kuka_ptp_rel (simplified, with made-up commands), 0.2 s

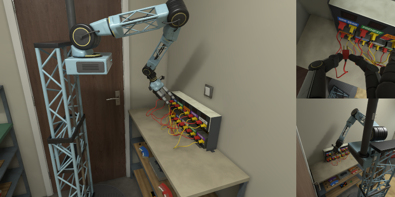R joints 8 72 43 128 37 -48 26, 546 306 244, 40 23 -89, 50 -87 0, 15, tips 0 -20 175, 30 126 156, 0 19 177, -30 121 161. Torso joints 953. Base. Camera 285 -1076 737, 11 94 -34, 99 -11 2

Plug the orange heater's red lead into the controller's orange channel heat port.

PTP_REL {A1 4.62, A2 0.09, A3 -1.35, A4 0.47, A5 -1.73, A6 0.00, A7 1.05}
GRIP(0.1)
